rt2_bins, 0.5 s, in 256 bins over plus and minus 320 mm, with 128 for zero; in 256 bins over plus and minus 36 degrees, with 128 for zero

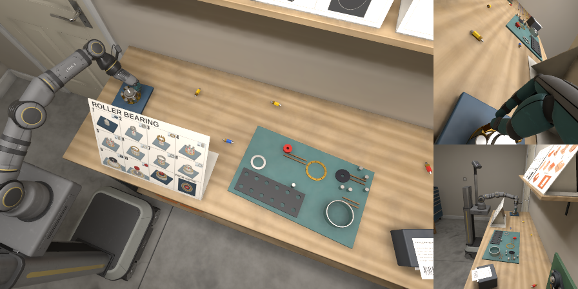R 609 -164 936, 2 -7 -100, -25 -97 6, 0, tips 14 30 104, 14 44 105, 5 37 56. Base. Camera 170 -740 1871, 32 18 -93, 36 -93 -5

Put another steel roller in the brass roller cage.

0 128 128 128 128 128 128 223 128 126 128 128 132 128 128 128 129 128 128 128
